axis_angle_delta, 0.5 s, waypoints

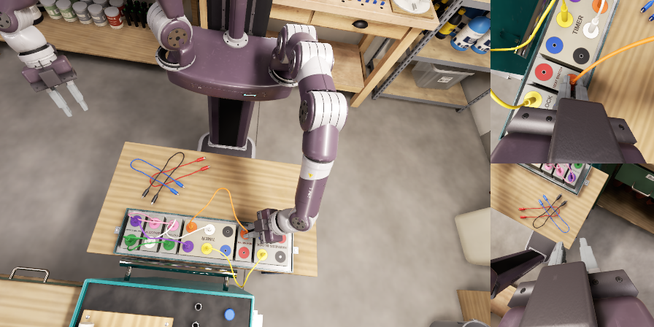R 327 -401 290, 35 28 -89, 60 -80 -2, 30. L 572 115 63, 12 -55 -83, -98 -18 -2, 11. Base. Camera 706 28 873, -42 6 -90, -8 99 11

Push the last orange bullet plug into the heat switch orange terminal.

right position: 0.0 0.0 0.0
left position: 0.2 0.0 -0.1; rotation: -0.71 -0.68 -0.17 0.4; gripper: 0.0
base: 0.0 0.0 0.0
